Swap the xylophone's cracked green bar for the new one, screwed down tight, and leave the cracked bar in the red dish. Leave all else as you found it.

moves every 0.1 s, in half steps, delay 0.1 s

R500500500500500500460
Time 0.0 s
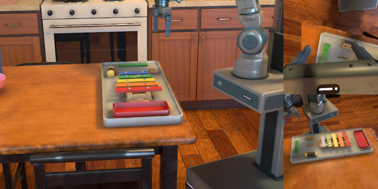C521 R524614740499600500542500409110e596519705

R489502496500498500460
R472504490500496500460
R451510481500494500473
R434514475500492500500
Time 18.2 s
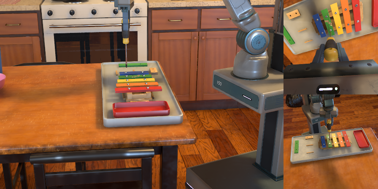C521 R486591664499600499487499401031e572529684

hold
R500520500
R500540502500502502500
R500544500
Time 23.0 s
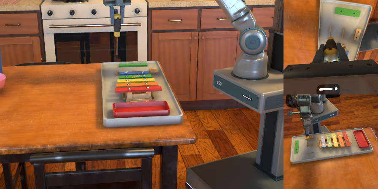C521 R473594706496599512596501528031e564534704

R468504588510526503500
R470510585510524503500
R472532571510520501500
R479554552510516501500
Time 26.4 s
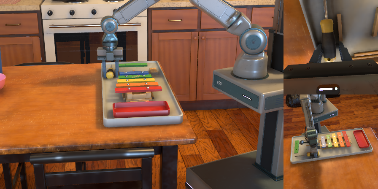C521 R465652695499600500600501504042e544554705

R500434500
R502424498500508500476
R505432491500542500500
R510450482500576500500
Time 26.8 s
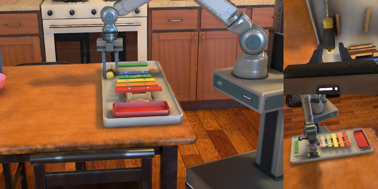C521 R466639694499600500600501502037e547549705

R515474476500600498500
R517490475500610498500
R517498475500614500500
R516500473500614500500
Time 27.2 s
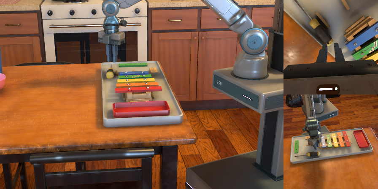C521 R468633690500600500581500441018e551545698

R516500473500614500500
R517502475500614500500
R516500473500614500500
R516500473500614500500
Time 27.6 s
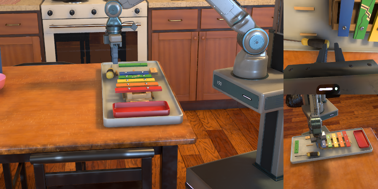C521 R472633685499600500511500401018e554542689

R516500473500614500500
R517500475500614500500
R517500475500616500500
R515502476500616500500
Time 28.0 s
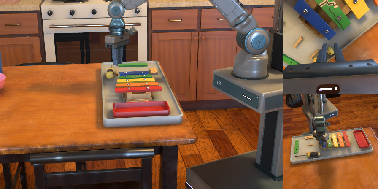C521 R475633679499600500435499424018e556540681

R516502473500614500500
R516500473500614500500
R516500473500614500500
R517500475500614500500
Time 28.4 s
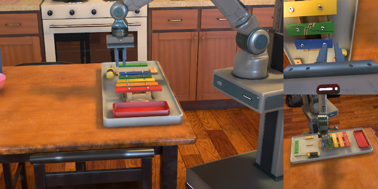C521 R478633674499600500401499486018e559540672

R517500475500614500500
R517502475500614500500
R517504475500614500500e515504463
R515508478500612500500e513506464
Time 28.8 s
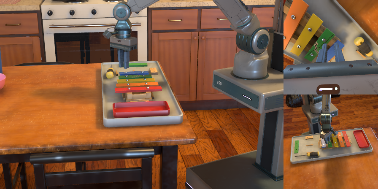C521 R482633668499600499430500571018e563540664

R512516484500600500500e507512465
R506524489500582500500e502520461
R501518496502550500500e500518472
Re500508486
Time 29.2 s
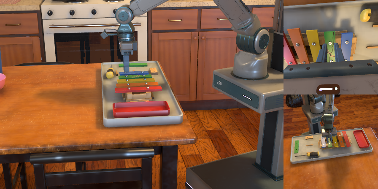C521 R484636665499600499494501600018e564543656

R500500500500502500500
hold
R500502500
R500508500
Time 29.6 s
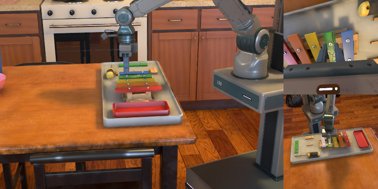C521 R484637664499600500502500600018e564544654

R500516500e496510488
R500520500e495514482
R500516500e498514484
R500508502e499508492
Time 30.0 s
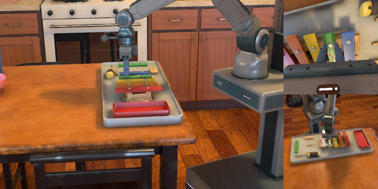C521 R484639665500600500502500600018e563546652

R500502500500500500482
hold
hold
hold
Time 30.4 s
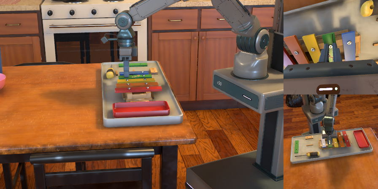C521 R484641664500600500502500600009e563547651

R500500500500492500500
R500500500500450500500
R500500500498404500500
R500500500498382500500
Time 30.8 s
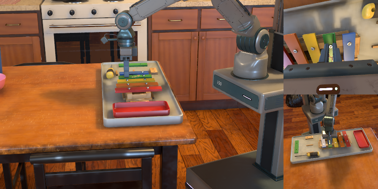C521 R484641665499600500488500599009e563546652

R500500500500378500500
R500500500500376500500
R500500500500376500500
R500500500500376498500
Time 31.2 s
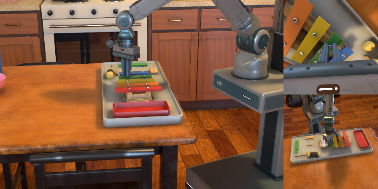C521 R484641665499600500416499555009e562542660

R502500500500376498500
R502500500500376500500
R502500500500378500500
R502502500500378498500
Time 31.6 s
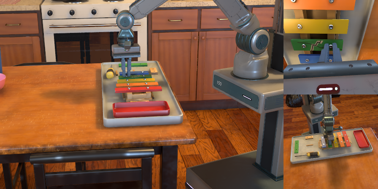C521 R484641665499600500405499469009e561540668

R502502500500376498500
R502502500500376498500
R502502500500376498500
R502502500500376498500
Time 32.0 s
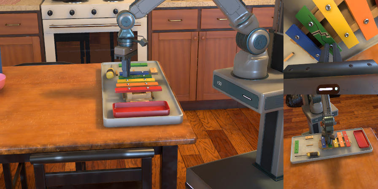C521 R484641665499600500464499407009e560539675

R502502500500376500500
R502502500500378500500
R502502500500378500500
R502502500500376498500
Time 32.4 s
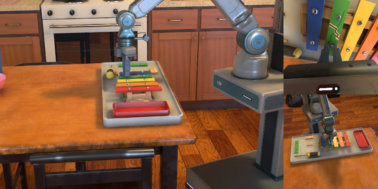C521 R484641665499600499550500413009e559538683

R502502500500376498500
R502502500500376500500
R502502500500376500500
R502502500500376500500
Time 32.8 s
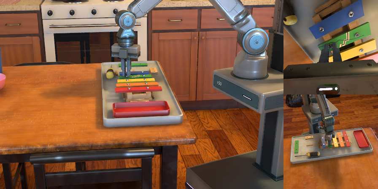C521 R484641665499600499599501484009e557539690

R502502500500378500500
R502502500500378500500
R502502500500384500500
R502502500500424500500
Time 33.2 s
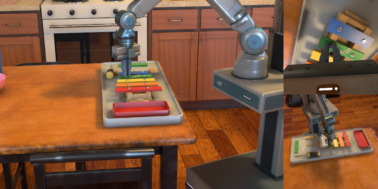C521 R484641665499600500575501567009e555541697

R502502500500478498510
R502502500500546498509
R500502500500596500500
R498498500500620500500
